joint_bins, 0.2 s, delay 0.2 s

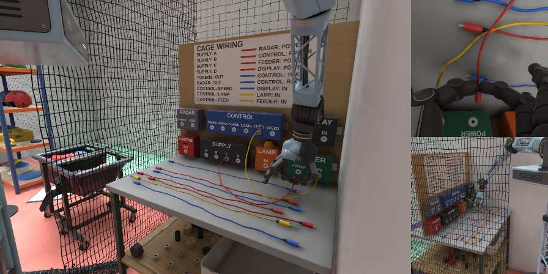R joints 15 82 31 75 -44 31 -101, 823 96 45, 5 16 -99, -64 76 9, 0, tips 0 -14 158, 30 94 176, 0 8 160, -30 95 176. Torso joints 793. Base. Camera 228 -479 390, 38 90 -22, 92 -39 0

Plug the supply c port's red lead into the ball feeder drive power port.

123 133 130 114 130 135 126 0 128 127 129 128 127 128 128 130 129 128 127 128 128 128 128 128
